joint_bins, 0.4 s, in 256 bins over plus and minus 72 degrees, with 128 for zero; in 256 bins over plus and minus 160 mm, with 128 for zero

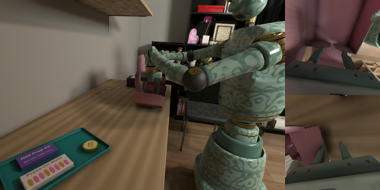R joints 79 44 -72 90 112 -86 65, 571 -187 829, 8 38 -92, 3 -93 -38, 41. L joints 75 19 -57 81 113 -137 12, 565 121 843, -4 0 -100, -100 0 4, 62. Torso joints 235. Base. Camera 465 902 1109, 18 -93 -34, -98 -20 5

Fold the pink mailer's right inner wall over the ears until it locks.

129 124 128 128 130 134 129 131 123 129 132 136 116 130 127 104 127 128 128 128
